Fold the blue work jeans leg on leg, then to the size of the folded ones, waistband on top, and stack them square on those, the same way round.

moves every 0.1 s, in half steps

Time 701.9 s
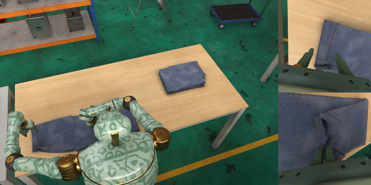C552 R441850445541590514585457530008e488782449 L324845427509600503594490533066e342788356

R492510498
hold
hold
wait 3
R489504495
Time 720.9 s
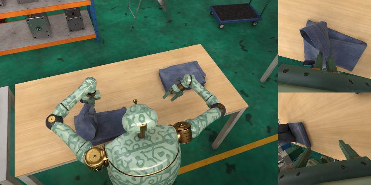C552 R555830492439576479572565525085e625786441 L426809460492600497594509532011e387767404

L561534519495498517500
L557536518495498517500e557506557
L553538517496500515500
L550540516496500515500
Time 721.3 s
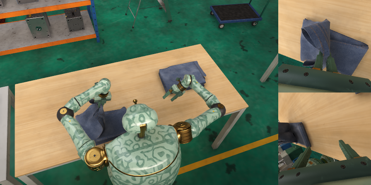C552 R555830492439576479572565525085e625786441 L440819465477597492591524533011e399767416

L548542515496500515500
L546546515496500513500
L542550512494502513500
L538550511496502513500
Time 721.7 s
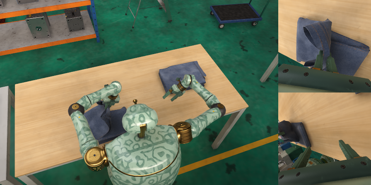C552 R555830492439576479572565525085e625786441 L449830468466593488588536531011e412771425

L535552510496500513500e555536526
L532552511497500512500
L530550511497500510500
L529546508498500508500
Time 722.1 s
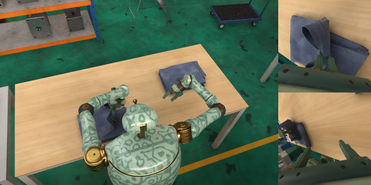C552 R555830492439576479572565525085e625786441 L455840471459590485585544530011e425778430

L526544505498500506500
L519536505498500506500
L513526504
L508512502
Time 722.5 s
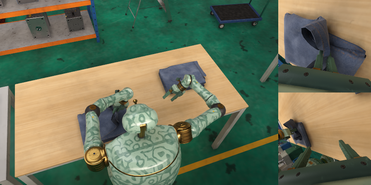C552 R555830492439576479572565525085e625786441 L460849472455588483583548530011e433784432

L502502499
L501498498
hold
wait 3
L502498501
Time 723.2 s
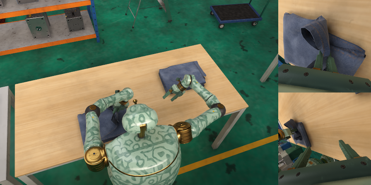C552 R555830492439576479572565525085e625786441 L460849472455588484583548530011e433784432

hold
hold
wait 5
L508504502
L515508504501500498500
